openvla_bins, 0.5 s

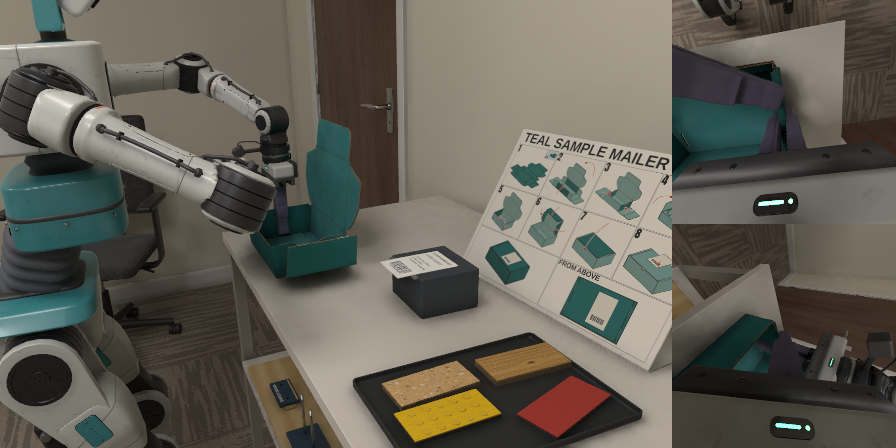R -180 -44 1289, 20 18 96, 6 -98 18, 0. L -129 9 1336, 6 94 33, -36 -29 89, 9. Base. Camera 462, -5 -94 -33

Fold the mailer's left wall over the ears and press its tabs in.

128 148 132 128 128 128 0 128 128 128 128 128 128 12 128 128 128
